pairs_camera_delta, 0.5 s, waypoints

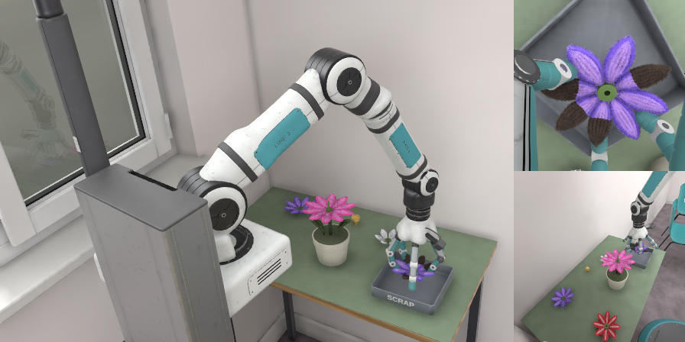R 420 251 1415, 6 91 40, -80 -19 56, 71, tips 0 -44 146, 106 -35 134, 26 37 147, -25 34 147, -106 -35 135. Base. Camera 1017, -12 -87 -48

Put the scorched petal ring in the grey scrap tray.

position x=+1 y=+31 z=+17 rotation rx=+0.7 ry=-1.5 rz=-1.6 grip=-4 thumb thumb_x=+0 thumb_y=+2 thumb_z=+0 index index_x=+0 index_y=+0 index_z=+0 middle middle_x=-1 middle_y=-2 middle_z=+0 ring ring_x=+0 ring_y=+1 ring_z=-1 little little_x=-3 little_y=-1 little_z=-3 | base forward=+0 left=-1 turn_left=+0.0
